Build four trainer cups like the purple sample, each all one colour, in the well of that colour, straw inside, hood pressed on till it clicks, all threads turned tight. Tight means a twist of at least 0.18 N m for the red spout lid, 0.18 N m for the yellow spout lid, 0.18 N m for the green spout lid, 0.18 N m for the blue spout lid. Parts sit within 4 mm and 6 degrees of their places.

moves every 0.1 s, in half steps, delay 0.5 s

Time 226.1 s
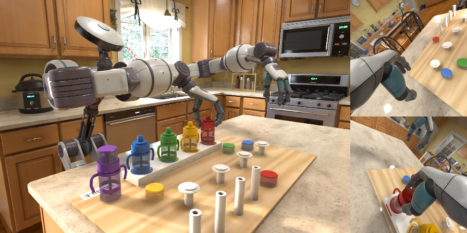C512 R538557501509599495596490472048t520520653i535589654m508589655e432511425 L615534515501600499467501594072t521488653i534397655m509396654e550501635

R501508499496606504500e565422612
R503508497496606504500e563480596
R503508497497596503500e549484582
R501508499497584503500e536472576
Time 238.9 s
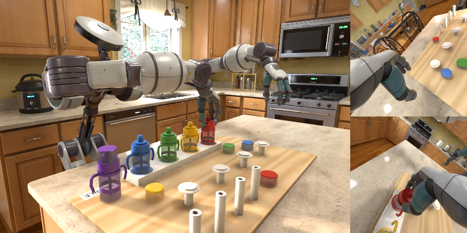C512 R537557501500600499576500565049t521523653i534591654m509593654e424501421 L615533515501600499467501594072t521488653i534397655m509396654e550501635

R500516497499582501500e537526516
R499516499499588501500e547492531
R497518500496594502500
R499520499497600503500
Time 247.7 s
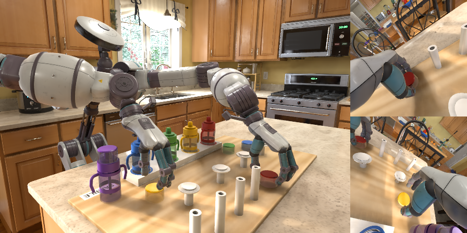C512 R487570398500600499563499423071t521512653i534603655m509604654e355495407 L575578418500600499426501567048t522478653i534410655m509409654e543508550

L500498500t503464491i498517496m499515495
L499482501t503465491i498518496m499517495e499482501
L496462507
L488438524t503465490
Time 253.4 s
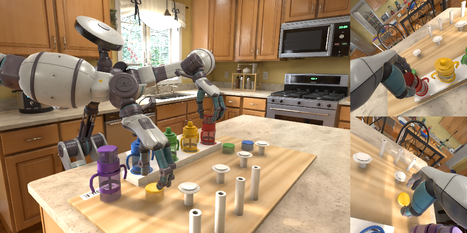C512 R487570398500600499563499423071t521512653i534603655m509604654e355494407 L539549500500600499426501567056t521481653i534406654m509405654e549490631

L553466465500526500500t500503500
L565482457500530500500e505506486
L563510460500534500500e507512484
L550534468499534499500
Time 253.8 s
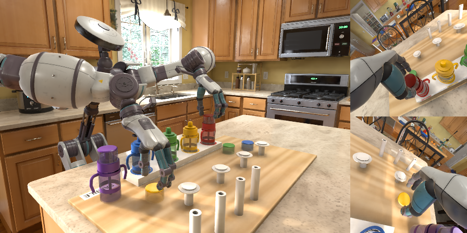C512 R487570398500600499563499423071t521512653i534603655m509604654e355495407 L540543499500600499429501571065t521485653i534400654m509399654e548488632

L533552479497534500500
L522564488497534500500
L515574493497532500500e507536501
L511580494500532500500
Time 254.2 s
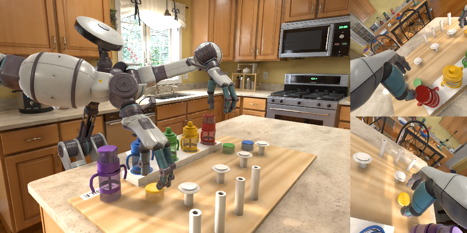C512 R487570397500600499563499423071t521512653i534603655m509604654e355494407 L552539491500600501446500584071t521488653i534396654m509397654e549489629

L506578497500530500500
L504574498499528501500
L503556500497520500500
L501538501499512499500
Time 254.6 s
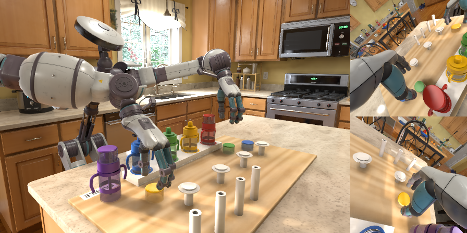C512 R487570398500600499563499423071t521512653i534603655m509604654e355494407 L558552488501600500469501595071t521488653i534396654m509397654e551496628

L499518501500506500500
Le499496499
L499500499
hold
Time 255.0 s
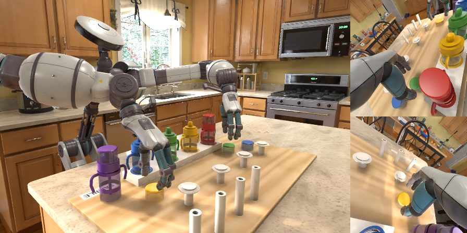C512 R487570397500600499563499423071t521512653i534603655m509604654e355494407 L559567487501600500488500599071t521488653i534396654m509397654e552504627

hold
hold
L500514497t500498500i500502500m500501500
L498528496t500494500i500506500m500505500
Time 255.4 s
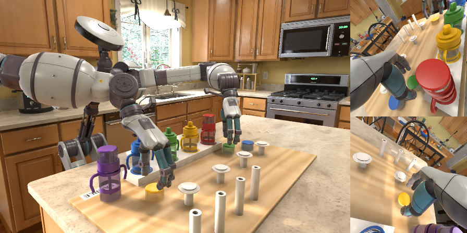C512 R487570398500600499563499423071t521512653i534603655m509604654e355495407 L559569487501600500491500600071t521488653i534396654m509397654e552505627

L500538497
L501540499t500495500i500505500m500505500
L500532500t500496500i500505500m500504500
L500520500i500505500m500504500
Lt500497500i500504500m500504500
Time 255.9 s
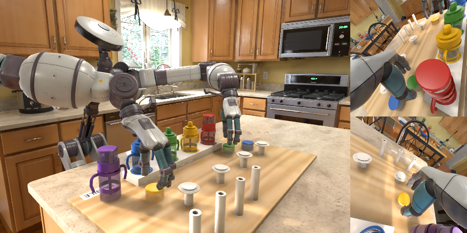C512 R487570398500600499563499423071t521512653i534603655m509604654e355495407 L559571487501600500491500600069t521487653i534397654m509397654e552506626

L500502500t500496500i500504500m500504500
Lt500496500i500504500m500504500
Lt500496500i500504500m500504500
Lt500501500i500499500m500504500
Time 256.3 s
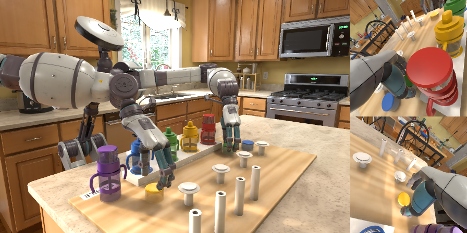C512 R487570398500600499563499423071t521512653i534603655m509604654e355495407 L559578486501600500491500600056t521480653i534405654m509404654e553509625

Lt500500499i500499500m500499500
Lt501486498i499506499m500504499
Lt502472494i499513498m499511497
L500498500t503464490i498518496m499517494
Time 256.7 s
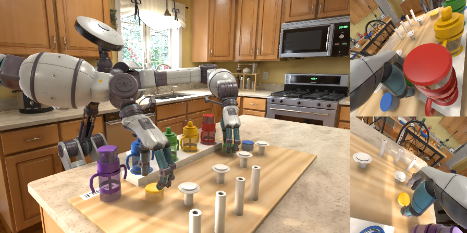C512 R487570398500600499563499423071t521512653i534603655m509604654e355495407 L559579486501600500491500600048t522477653i534409654m509409654e553509625

L500482500499498501500e499486501
L499458499499496501500t503465490i498519495m500518494
L496430499500492500500
L491412497501490499500
L487400493500488500500e494456497
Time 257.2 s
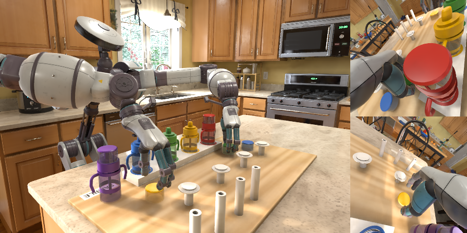C512 R487570398500600499563499423071t521512653i534603655m509604654e355495407 L559579486501600500491500600043t522474653i534410654m509410654e553509625

L483398489500486500500e494452492
L471400484500486500500e494450483
L460408478500486500500e494450478
L450420472501482499500
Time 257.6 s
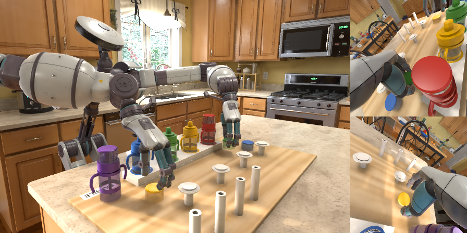C512 R487570398500600499563499423071t521512653i534603655m509604654e355495407 L558568486501600499487501599043t522474653i534411654m509411654e552503626

L441432466503476500500
L425452459501470501500
L417472454500468500500e493450432
L411492451500470500500e490448424
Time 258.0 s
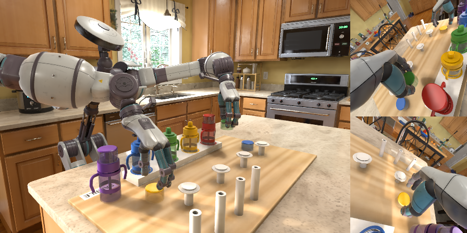C512 R487570398500600499563499423071t521512653i534603655m509604654e355495407 L553547484500600499477501597043t522474653i534411654m509411654e551493624

L410504450500474500500e488454417
L408514451501476499500e486464407
L410516450501476499500e483468401
L410518450500478500500e478468399
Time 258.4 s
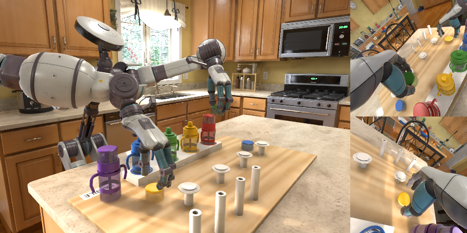C512 R487570398500600499563499423071t521512653i534603655m509604654e355495407 L539534476500600499459501591043t522474653i534411654m509411654e550483612

L411518451500478500500e473470397
L415518455500480500500e469474402
L427516461499482499500
L447510472500486500500
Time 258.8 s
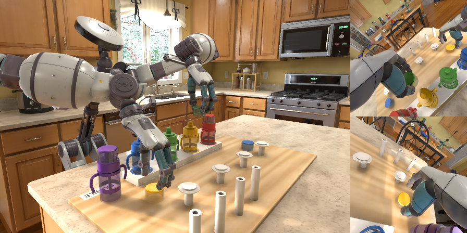C512 R487570398500600499563499423071t521512653i534603655m509604654e355495407 L520535466500600499442501581043t522474653i534411654m509411654e546474593

L467506482500492500500
L486504492
hold
L501498501
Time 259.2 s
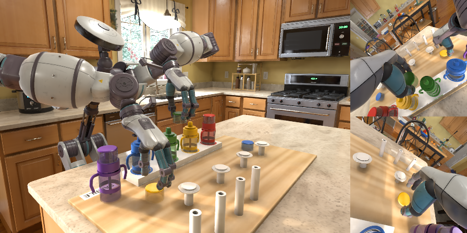C512 R487570398500600499563499423071t521512653i534603655m509604654e355495407 L502539456500600499430501571043t522474653i534411654m509411654e540469573

hold
hold
hold
L500512506
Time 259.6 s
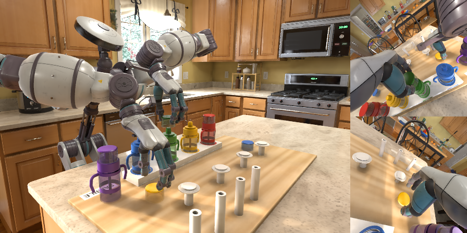C512 R487570398500600499563499423071t521512653i534603655m509604654e355495407 L495540452501600499426501567043t522474653i534411654m509411654e538468567

L500522508
L502530507499498501500e504510498
L501530501e504508498
L500528500
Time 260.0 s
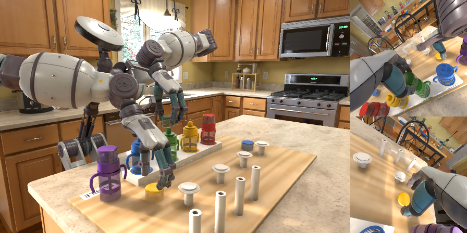C512 R487570398500600499563499423071t521512653i534603655m509604654e355495407 L495540452501600499426501567043t522474653i534411654m509411654e538468567

L499526501
L500520500
L500516500
L500518500
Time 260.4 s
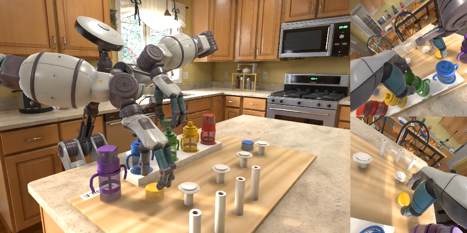C512 R487570398500600499563499423071t521512653i534603655m509604654e355494407 L496546453500600498425501567043t522474653i534411654m509411654e539470567

L500522500
L500528500
L501530501
L501530501
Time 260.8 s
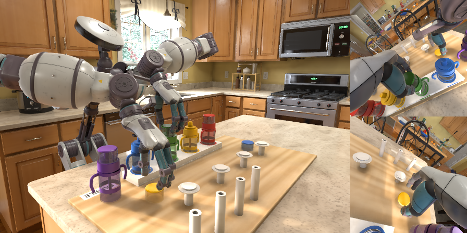C512 R486570398500600499563499423071t521512653i534603655m509604654e355494407 L495549453500600498426502567043t522474653i534411654m509411654e540472566

hold
hold
R506516497503500500500t500501500m500499501 L501520501t502473494i499513498m499512497
R506532497t500505500i500496500m500495501 L501512501t501491498i500505499m500504499
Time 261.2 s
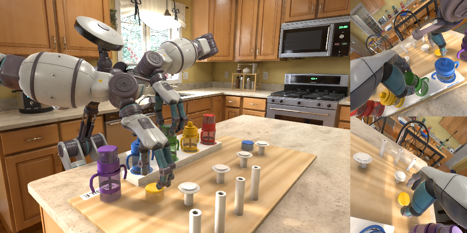C512 R486570398500600499563499423071t521512653i534603655m509604654e355495407 L495550453500600497425502567042t522474653i534411654m509411653e540473566

R504542496m500495500 L501504499t500501500i499500500m500501500e497492500
R503540497t500504500i500496500m500495500 L501498499i499500500m501500500
R500530500t500504500i500495500m500494500 Li500499500m500499500
R499522501i500495500 L499498501t500499500i500499500
Rt500504500i500494500m500494500 Lt500502500i500497500m500497500
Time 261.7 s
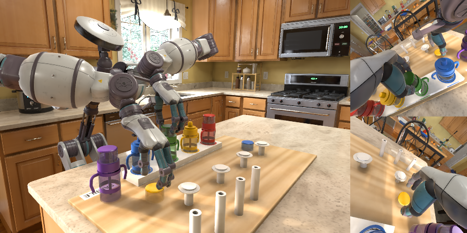C512 R487571398501600500563499423070t521513653i534603655m509603655e356496407 L495549453500600497425502567043t522474653i534410654m509411654e540473566

Rt500504500i500494500m500494500 Lt500507500i500493500m500493500
Rt500504500i500493500m500494500 Lt500509500i500490500m500489500
Rt500504500i500493500m500494500 Lt500506500i500493500m500493500
Rt500500499i500493500m500499500 Li500498500
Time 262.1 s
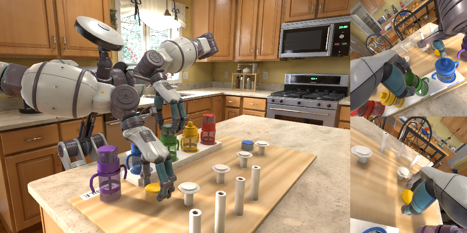C512 R487579397500600500563500423057t521519654i534597655m509595655e357499406 L496549453500600498425501567047t522476653i534409654m509410654e540472566

R500502500t501507499i500496499m500497499
Rt502522496i499491497m500491496
Rt503535491i498485495m500485494
Rt503537490i498482495m499484494 L500496500t500501500i500499500m500499500
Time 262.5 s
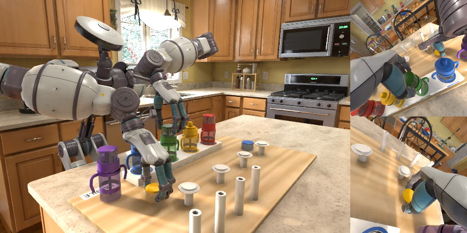C512 R487580397500600500563500423047t521522654i534589655m509589655e357499406 L495549453500600498425501567063t522484653i534400654m509400654e540472566

Rt503537489i498481495m499483494 L500480500t500503500i500497500m500497500
L506462503500496500500
L534454516500494500500
R499496501 L564460534500492500500e513488562
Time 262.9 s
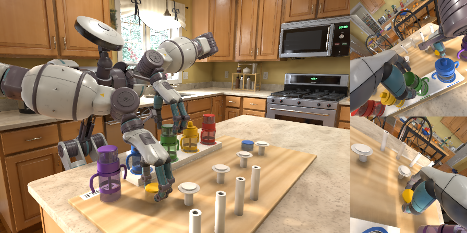C512 R487580397501600500563500423043t522524653i534587655m509587654e357499406 L495549453500600498425501567065t522485653i534399654m509399654e540472566

R503480503 L589476546500486500500e517496572
R503456506 L596494550501478501500e519506567
R504430510e497466506 L600508551503474500500e517514560
R506410520501500501500e500456508 L599512550501474499500e516514559
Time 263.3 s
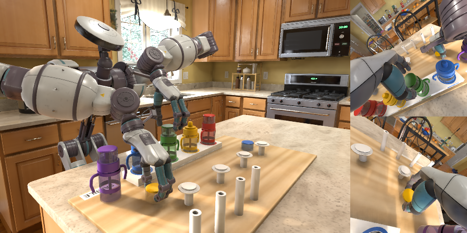C512 R487580397501600500563500423041t521525653i535587655m508587654e357499406 L496544454500600498424501565070t522487653i534397654m509397654e540469570

R514402535e510454510 L599514550501474499500e516516559
R520408552e520456511 L599516550501476499500e514518555
R527420567e531456511 L599520550501478499500e514522555
R529430577e540456510 L599520550501478499500e511522552
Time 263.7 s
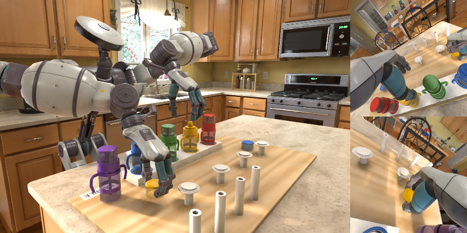C512 R487574398501600500563499423041t521525653i535587655m508587654e356495407 L515540463499600498417500556071t522488653i534397654m509396654e544470584

R532442586e548456513 L600522548500474500500e510522545
R533452590e556458514 L599528550500472500500e508522538
R536462595e563460515 L595532549500470497500e506522531
R536468598e566462518 L592536546500468497500e506522520
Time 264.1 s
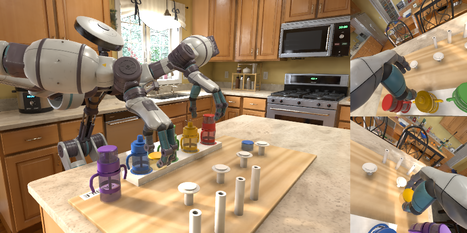C512 R490554407501600500563500423041t521525653i535587655m508587654e359486409 L536543474500600499408500540071t522488653i534397654m509396654e547475597

R538476600e570464522 L589544543501474499500e509526520
R538478600e573464525 L584554542501484499500e509532525
R536484601e576466528 L569564535501488499500e509534520
R538484602e579468531 L552566527500488497500e507534510
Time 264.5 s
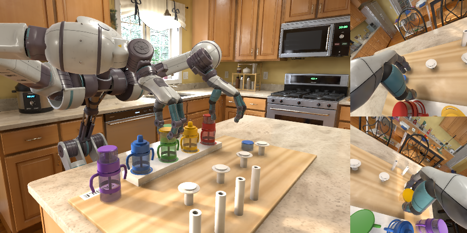C512 R497542425501600500563500422041t521525653i535587655m508587654e370477412 L558548485500600499402500521071t522488653i534397654m509396654e549479606

R538490602e580470535 L526556514500490497500e507524498
R536498598e582476536 L510538504499494499500e503514494
R531510590e576486533 L501520501
R527522576e567496528 L500506500500498500500
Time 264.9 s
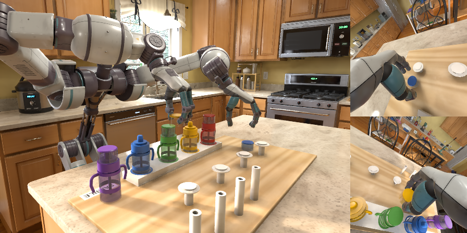C512 R505537446501600500563500422041t521525653i535587655m508587654e386469417 L576558494500600500400500505071t522488653i534397654m509396654e551486610

R518530548e546502519
R508528521
R499518504
hold
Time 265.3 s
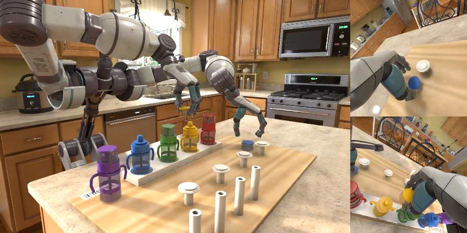C512 R513536468500600500563500423041t521525653i535587655m508587654e403464424 L582568497500600499400500499071t522488653i534397654m509396654e552490610

hold
R501500501
hold
hold
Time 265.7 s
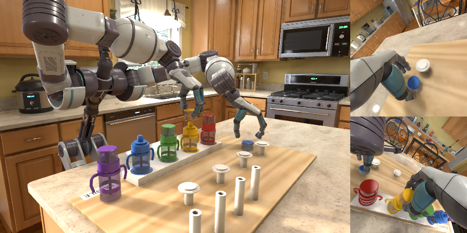C512 R516541477500600500563500423041t521525653i535587655m508587654e409465427 L582569497500600499400500498071t522488653i534397654m509396654e552490610

R500510500
R500520500501500499500
R501530501
R503530500
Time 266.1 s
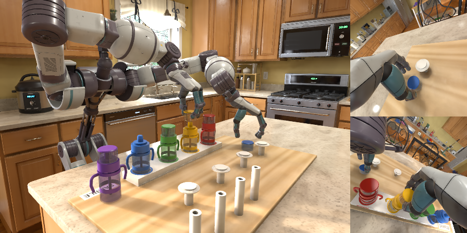C512 R516542477500600501563500423041t521525653i535587655m508587654e409465426 L582569497500600499400500498071t522488653i534397654m509396654e552490610

R500528500
R500522500
R500518500
R500516500e504500501
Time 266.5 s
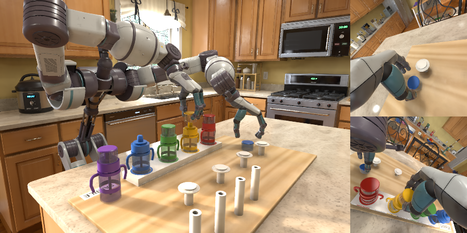C512 R516544477501600501563500423041t521525653i535587655m508587654e410467426 L582569497500600499400500498071t522488653i534397654m509396654e552490610

R500516500
R500522500
R499526499
R499530499
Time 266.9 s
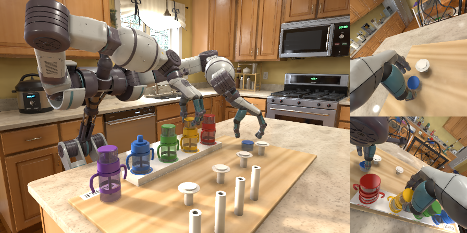C512 R517550477501600501563500423041t521525653i535587655m508587654e412470425 L582569497500600499400500498071t522488653i534397654m509396654e552490610

R500530500
hold
hold
hold
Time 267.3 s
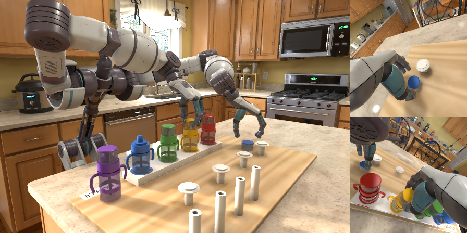C512 R517551477502600501563500423041t521525653i535587655m508587654e412470425 L581568497501600499400501498071t522488653i534397654m509396654e552489609

R499520499t502519497i498490498m500491498 L506518497t500495500i500504500m500503500
R499510499t501500500i500500501m500499500 L507532496500502500500t500494500i500506500m500504500
R500504500t500499500i500501500m500501500 L507544496m500504500
R500498500 L503542497t500496500i500505500m500504500
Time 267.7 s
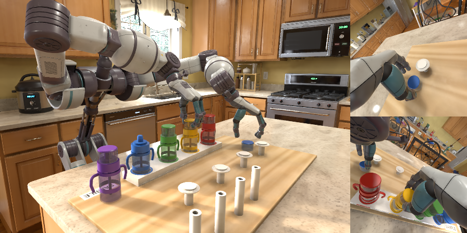C512 R517551477502600501563499423041t521525653i535586654m508586654e412470425 L581568497501600499400501498071t522488653i534397654m509396654e552490609

R500496500t500500499 L499532499t500496500i500505500m500504500
Ri500501500m500501500 L497520500m500504500
Rt500497500i500505500m500505500 L499510501t499497500i500504500m500504500
Rt500493501i499511500m500510500 Lt499496500i500504500m500504500
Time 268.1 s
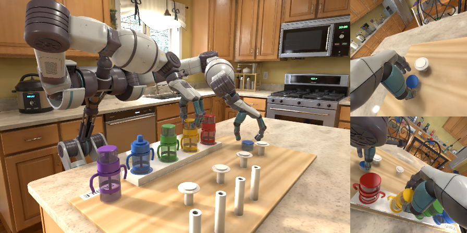C512 R517551477501600501563500423045t521523653i535588655m508588654e412470425 L582574496501600500400501499062t522483653i534402654m509400654e552492609

Rt500492501i499511500m501511500 Li500504500m500504500
Rt500496501i499506500m501507501 Lt500496500i500504500m500504500
Lt500501500i500499500m500504501
Lm500504501
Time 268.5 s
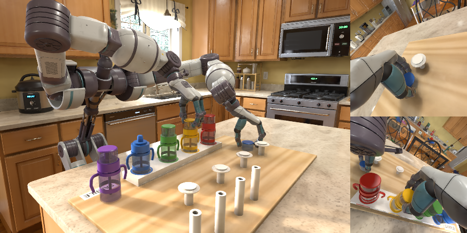C512 R516550477501600501563500423048t521522652i535590655m508590654e412470425 L582579496501600499400501499053t522479653i534407654m509405654e553495608

Lt501494499i500503500m500501500
Lt502478496i499510498m499507497
R500496500 L500498500t503466492i498516497m499513495
R500480500 L499480499t503464490i498518496m499516494e497486500
